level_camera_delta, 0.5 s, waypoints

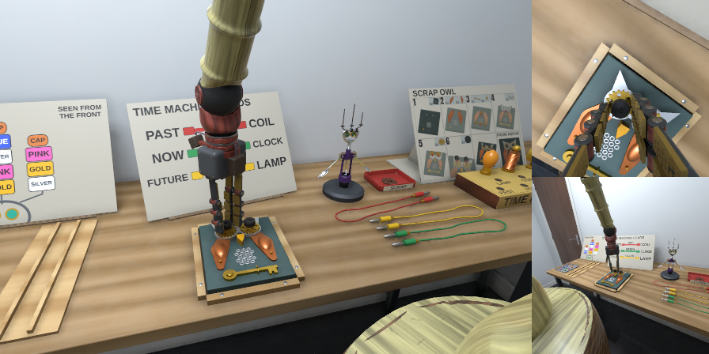R -83 402 589, 0 100 0, 60 0 80, 32. Base. Camera 463, 0 45 89, 100 -1 0

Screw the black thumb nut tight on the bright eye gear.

R500501501500404500501 B500500500
